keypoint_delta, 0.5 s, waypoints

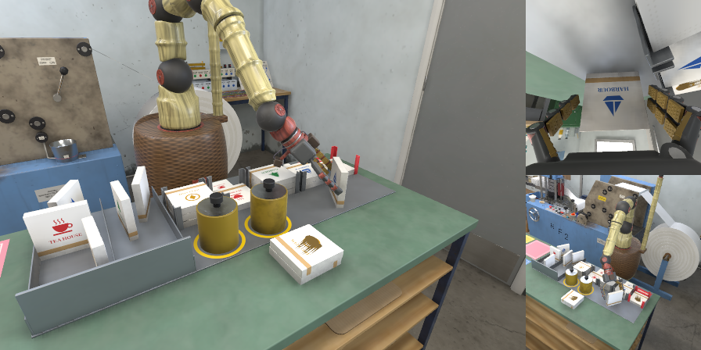R 219 394 781, 71 71 0, 1 0 100, 130. Base. Camera 456, 0 43 90, 100 -1 0

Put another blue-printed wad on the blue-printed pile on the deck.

R500500501501499525500500472 B500500500
